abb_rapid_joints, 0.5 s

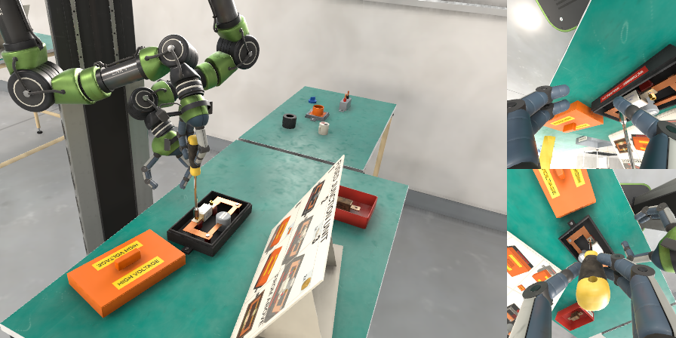R joints -60 3 109 -32 -87 -130, 341 126 227, -1 0 -100, -100 -9 1, 22, tips 0 -21 144, 12 16 146, -12 20 145. L joints -78 -33 110 -40 -100 -27, 225 94 80, 37 -17 -91, 42 91 0, 59, tips 0 39 137, 12 -38 138, -12 -37 138. Torso joints 838. Base. Camera 1154 -188 685, -75 44 -49, 48 87 6
T_ROB_R: MoveAbsJ [-60.5,3.3,108.7,-31.5,-87.2,-130.3], vmax, fine, tool0;
T_ROB_R: g_MoveTo 21.7;
T_ROB_R: Set_thumb [0.0,-20.7,144.5];
T_ROB_R: Set_index [11.5,16.1,145.7];
T_ROB_R: Set_middle [-11.5,20.0,145.3];
T_ROB_L: MoveAbsJ [-78.0,-32.5,110.2,-40.0,-99.9,-26.8], vmax, fine, tool0;
T_ROB_L: g_MoveTo 59.3;
T_ROB_L: Set_thumb [0.0,39.0,137.0];
T_ROB_L: Set_index [11.5,-37.6,138.1];
T_ROB_L: Set_middle [-11.5,-37.2,138.0];
Set_torso [838.1];
Set_base [0.0,0.0,0.0];

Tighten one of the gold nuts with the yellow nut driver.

T_ROB_R: MoveAbsJ [-62.5,10.1,99.8,-42.8,-110.0,-97.5], vmax, fine, tool0;
T_ROB_R: g_MoveTo 7.2;
T_ROB_R: Set_thumb [0.0,5.3,132.5];
T_ROB_R: Set_index [11.5,-6.0,135.8];
T_ROB_R: Set_middle [-11.5,-2.3,136.3];
T_ROB_L: MoveAbsJ [-78.0,-32.5,110.3,-40.0,-100.0,-26.9], vmax, fine, tool0;
T_ROB_L: g_MoveTo 59.2;
T_ROB_L: Set_thumb [0.0,39.0,137.1];
T_ROB_L: Set_index [11.5,-37.7,137.7];
T_ROB_L: Set_middle [-11.5,-37.8,137.9];
Set_base [-0.1,0.2,0.0];
